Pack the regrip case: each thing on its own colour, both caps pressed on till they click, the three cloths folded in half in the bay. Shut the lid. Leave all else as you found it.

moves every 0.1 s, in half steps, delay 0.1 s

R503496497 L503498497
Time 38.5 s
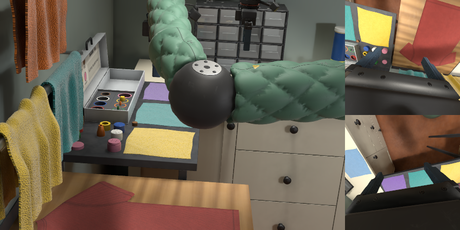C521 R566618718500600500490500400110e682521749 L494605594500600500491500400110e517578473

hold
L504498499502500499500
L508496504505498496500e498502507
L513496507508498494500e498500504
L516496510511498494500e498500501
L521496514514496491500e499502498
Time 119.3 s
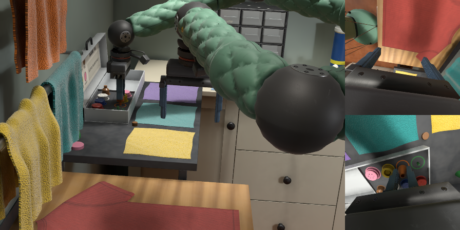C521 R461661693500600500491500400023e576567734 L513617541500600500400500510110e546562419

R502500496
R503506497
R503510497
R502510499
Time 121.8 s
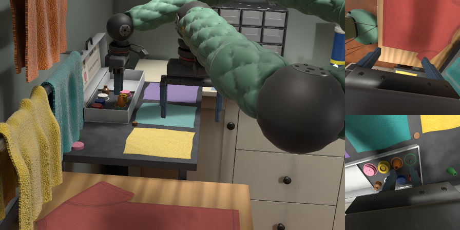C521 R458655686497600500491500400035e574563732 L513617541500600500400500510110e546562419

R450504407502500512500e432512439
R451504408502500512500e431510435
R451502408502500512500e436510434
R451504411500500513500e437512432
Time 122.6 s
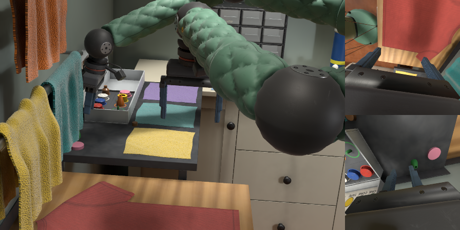C521 R437660650482598502490501400035e551566709 L513617541500600500400500510110e546562419

R471530464
R483530483e470530460
R493518495
hold
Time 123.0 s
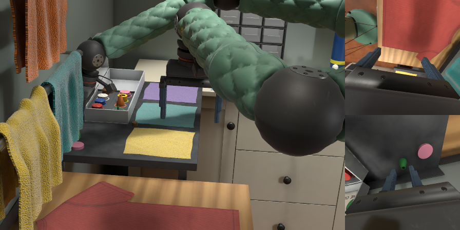C521 R431666643480598502490500400035e547570703 L513617541500600500400500510110e546562419

hold
hold
hold
hold
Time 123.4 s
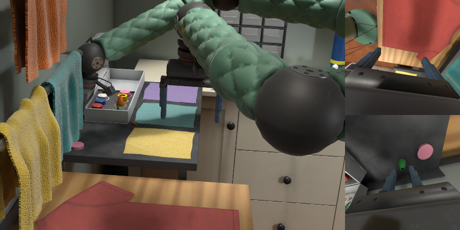C521 R431667643480598502490500400035e547570703 L513617541500600500400500510110e546562419

R501498502
R503498503
R503498503
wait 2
R503508500
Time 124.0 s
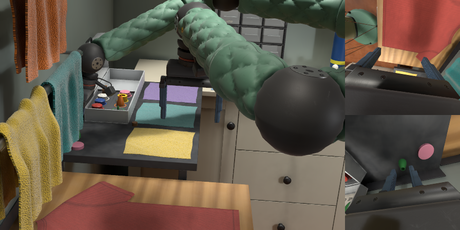C521 R431667644480598502490500400035e547570703 L513617541500600500400500510110e546562419

R503518500
R503526500
R501524502
R501524502
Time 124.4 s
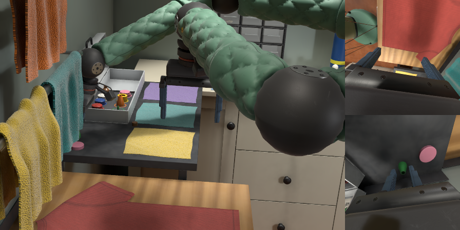C521 R431671643480598502490500400035e547572703 L513617541500600500400500510110e546562419

R503520500
R503512500
R503502500
hold
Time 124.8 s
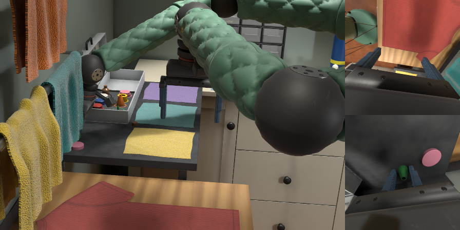C521 R431676644480598502490500400035e546575702 L513617541500600500400500510110e546562419

R503496500500500500497
hold
hold
R503496500501500502497
hold
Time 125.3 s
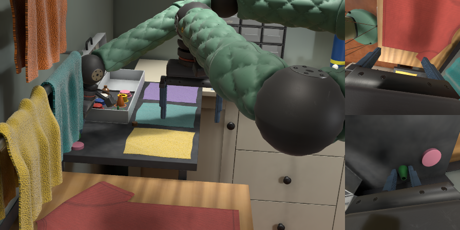C521 R431676644480598502490500400032e546575702 L513617541500600500400500510110e546562419

R503496500500500500497
hold
R503498500500500500497
hold
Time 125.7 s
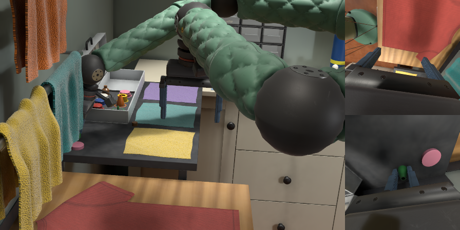C521 R431675643480598502490500400024e546575702 L513617541500600500400500510110e546562419

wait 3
R501482502e489502483
R501464502e491490486
R503452500
R504456502
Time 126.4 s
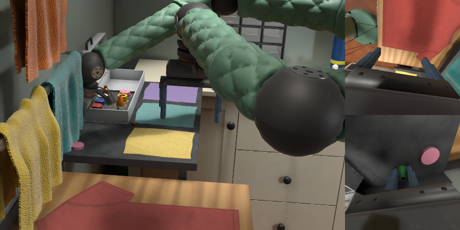C521 R431672644479598502490500400024e546572702 L513617541500600500400500510110e546563419

R503458503
R503458503
R514464514
R524470527
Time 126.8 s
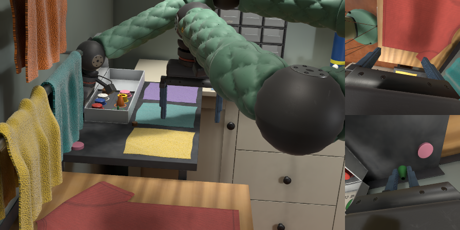C521 R432663644479598502490500400024e549568705 L513617541500600500400500510110e546562419

R529472538e518492522
R533472543
R543482556
R554492569
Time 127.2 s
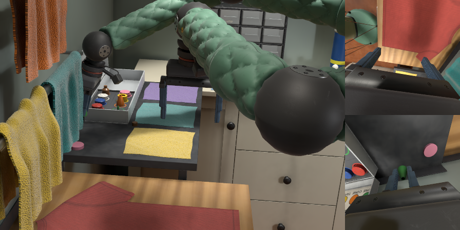C521 R437659651479598502490500400024e553565711 L513617541500600500400500510110e546562419

R560498580e550504555
R562498579e549502550
R564498582e552504551
R559496573e551508546
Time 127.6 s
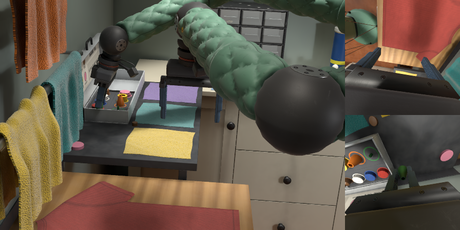C521 R448658666479598502490500400024e565563724 L513617541500600500400500510110e546562419

R545496559e537508532
R529500536
R523500525
R521502522
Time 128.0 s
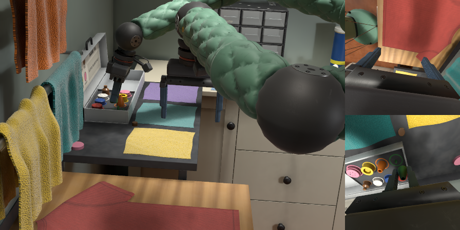C521 R457658679479598502490500400024e576563734 L513617541500600500400500509110e546563419

R514506514
R507510505
R502506499
hold
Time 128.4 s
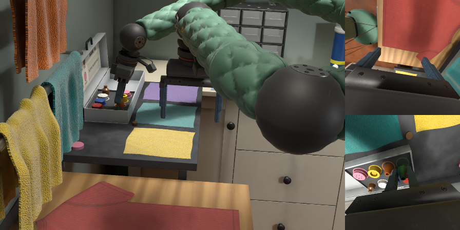C521 R460660682479598502490500400024e579565736 L513617541500600500400500510110e546563419

hold
R503496497
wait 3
R502496496
hold
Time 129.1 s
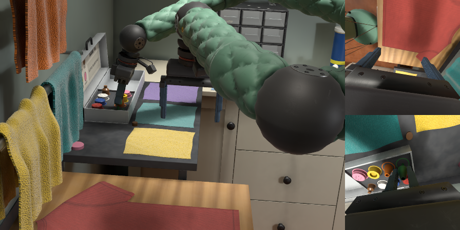C521 R460661682479598502490500400024e579565736 L513617541500600500400500510110e546563419

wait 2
R503496497
R502500496
R502504496
R502508496
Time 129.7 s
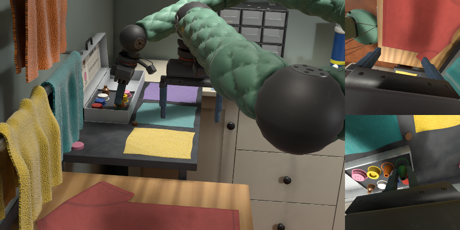C521 R460661681479598502490500400024e578565736 L513617541500600500400500510110e546563419

R502508499
R502508499
R503508500
R503510497e481508487
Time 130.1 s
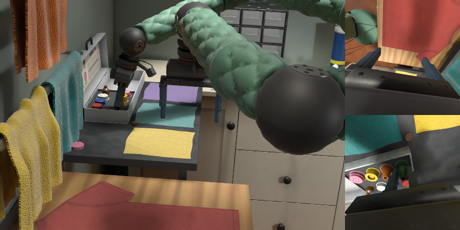C521 R460663681479598502490500400024e578566735 L513617541500600500400500510110e546563419

R503510497e481508487
R503508497e481508487
R502504499
R502500499500500500505
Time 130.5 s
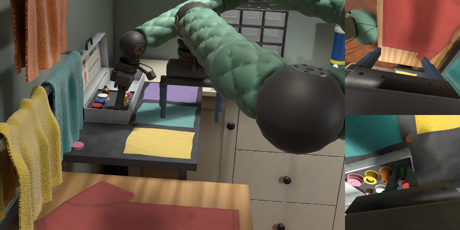C521 R460666681480598502490500400024e577566735 L513617541500600500400500510110e546562419

R502496499
hold
hold
hold
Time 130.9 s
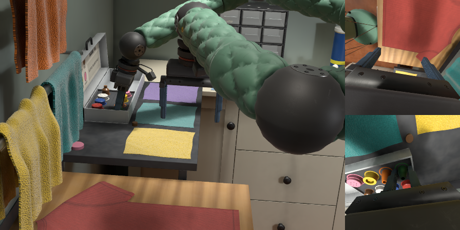C521 R460666681480598502490500400029e577566735 L513617541500600500400500510110e546562419

hold
R503478497
R506458498
R506446498
R503448495500500500523
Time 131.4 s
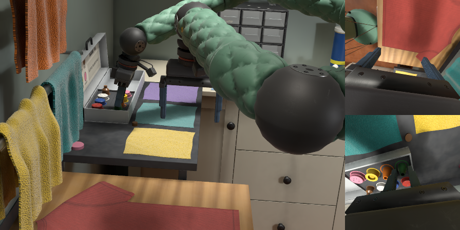C521 R460661681479598502490500400029e578565736 L513617541500600500400500510110e546562419

R488462469499500496500e467488472
R472476440499500493500e433492446
R463494419501500492500e421504435
R463508417500500490500e422516432
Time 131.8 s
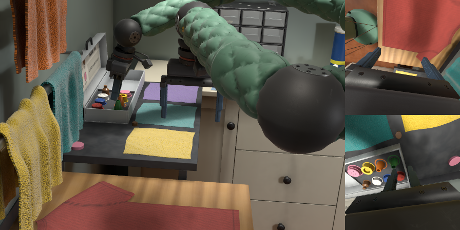C521 R456655673483598501490500400029e574562732 L513617541500600500400500509110e546563419

R466516420498500491500e421520428
R468516420499500493500e424518425
R467514418499500493500e427522423
R467514418499500493500e430524420
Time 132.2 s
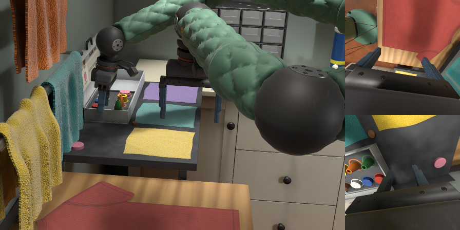C521 R449659656489599501490500400052e561563719 L513617541500600500400500510110e546562419

R466518417498500491500e426532413
R466516420499500493500e432532413
R466516420499500493500e434534409
R467516424499500493500e438538408
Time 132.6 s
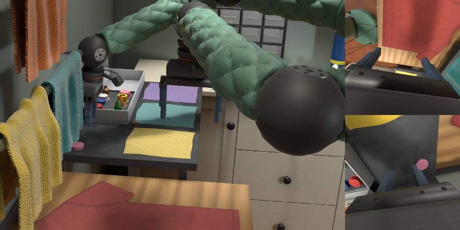C521 R441663639495600500490500400052e548566705 L513617541500600500400500510110e546562419

R469518430499500493500e446540412
R475522448499500496500e458538426
R489530473
R498530491
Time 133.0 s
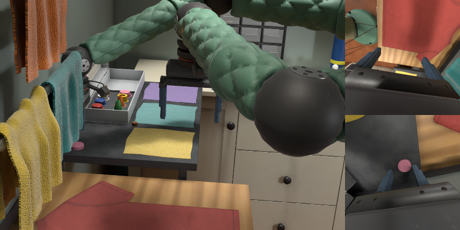C521 R435668626500600500490500400052e540571690 L513617540500600500400500510110e546562419

R503518503
hold
hold
hold
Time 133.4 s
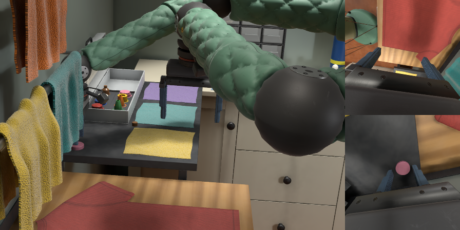C521 R435671626500600500490500400052e538574688 L513617541500600500400500510110e546562419

hold
hold
R503498503
R502498506
hold
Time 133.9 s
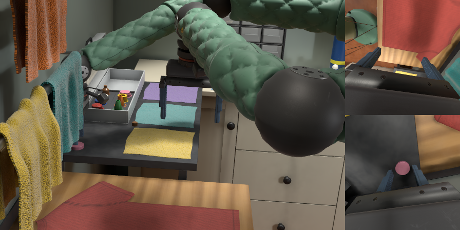C521 R435671625500600500490500400052e538574688 L513617540500600500400500510110e546563419

hold
hold
R503506500
R503516500
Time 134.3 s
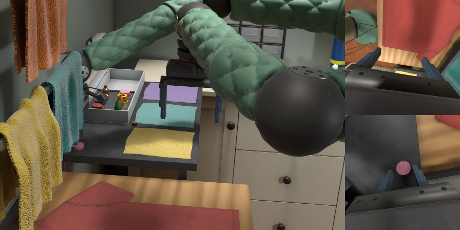C521 R435672626500600500490500400052e539574689 L513617540500600500400500510110e546563419

R503522503
R503518503
R503510503
R503502500
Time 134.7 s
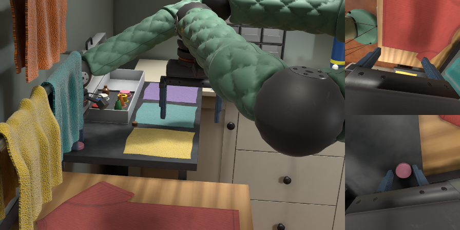C521 R435676626500600500490500400052e538577688 L513617541500600500400500510110e546563419

hold
R503498500500500500491
hold
hold
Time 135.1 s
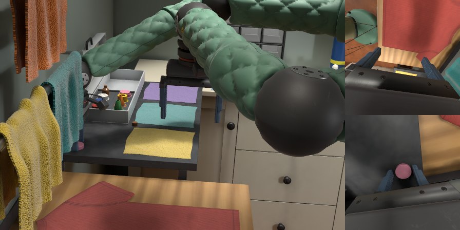C521 R435676626500600500490500400052e538577688 L513617540500600500400500510110e546562419

hold
R503496503500500500491
hold
hold
